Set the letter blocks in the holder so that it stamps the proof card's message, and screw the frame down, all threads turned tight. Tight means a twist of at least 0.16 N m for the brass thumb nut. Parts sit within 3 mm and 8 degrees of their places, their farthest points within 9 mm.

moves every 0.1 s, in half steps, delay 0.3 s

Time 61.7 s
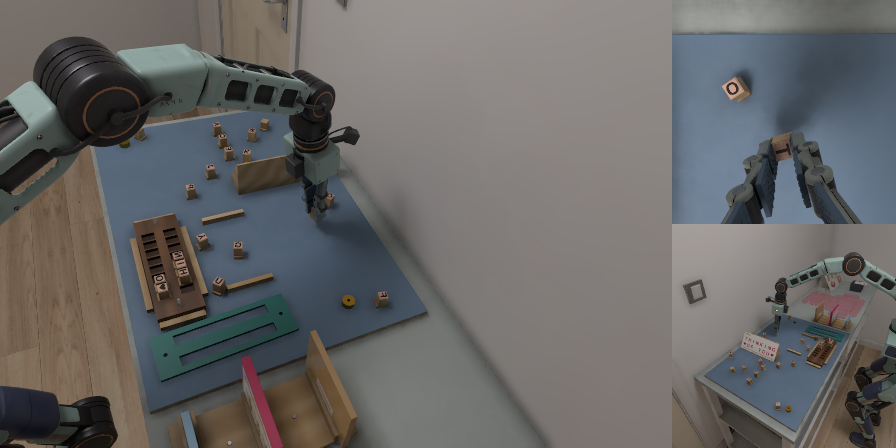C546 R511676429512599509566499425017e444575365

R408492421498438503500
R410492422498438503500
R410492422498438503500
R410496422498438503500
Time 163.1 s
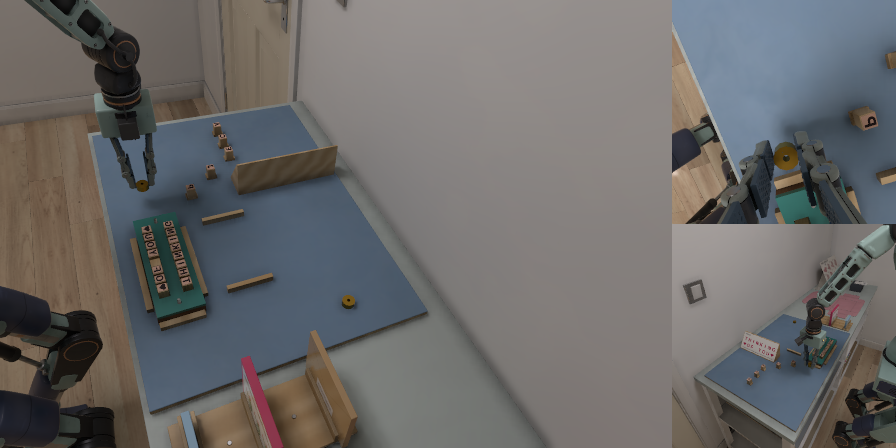C546 R423673439499600501591500541023e390537394

R520506460500462500500
R511510476498478499500
R504508491
R502504497
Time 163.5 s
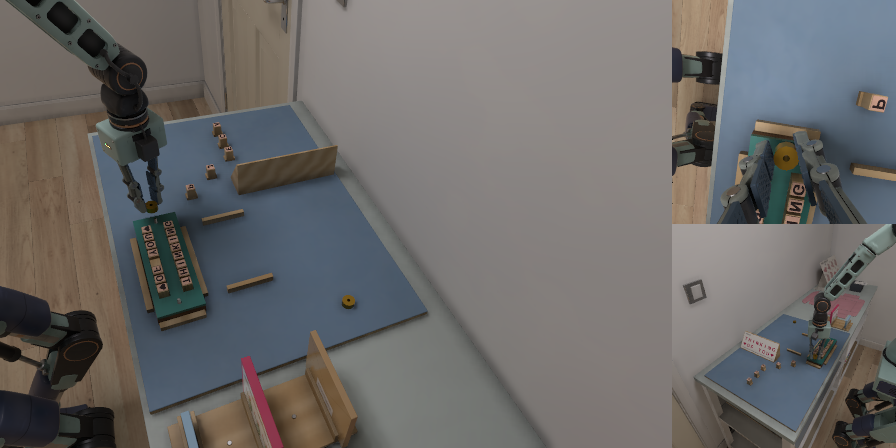C546 R430674425500600501563499578023e392536385

hold
hold
hold
R499506502
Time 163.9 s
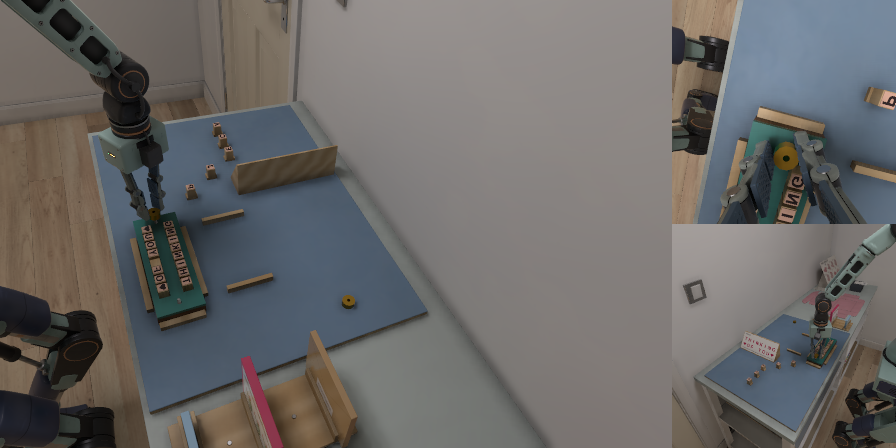C546 R431675423500600500558500581023e393536384

R499510502500502500500
R500510500
R500508500
R500510500
R500510500
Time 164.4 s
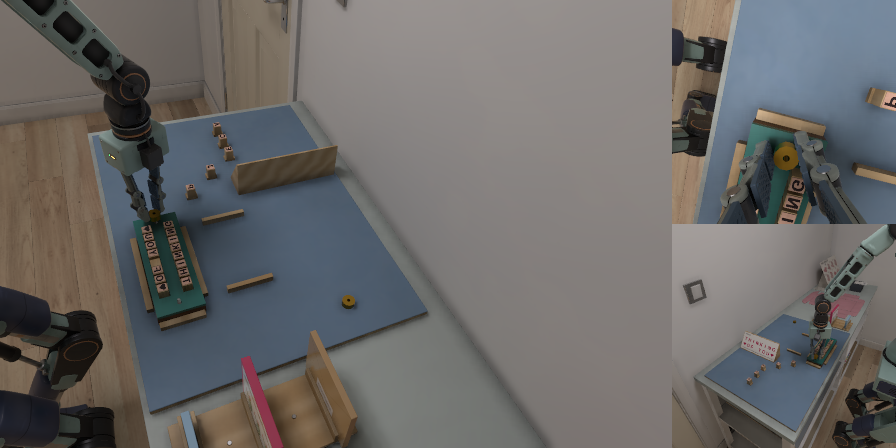C546 R431677423500600500559500581023e394536384

R500510500e502502508
R500508500501506498500e499502509
R502508501500530500500e499502512
R503506502500558500500
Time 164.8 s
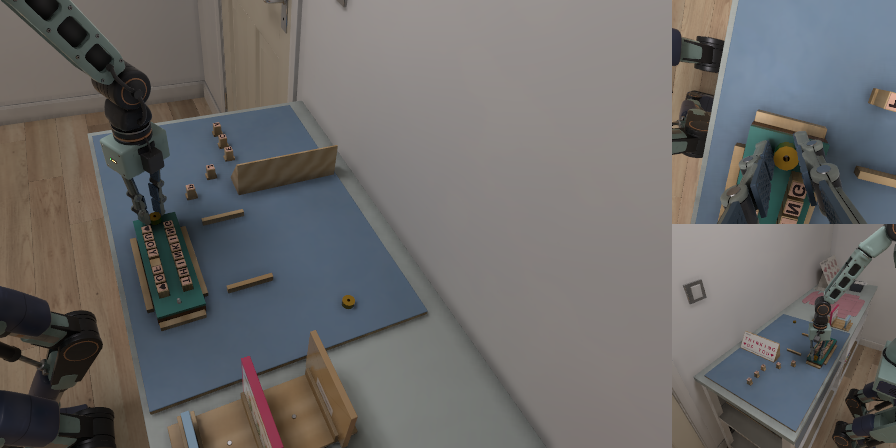C546 R431679423500600500559500581024e396537385

R505506503500582500500
R508506503500598500500
R508506503500602500500
R509506501501596498500
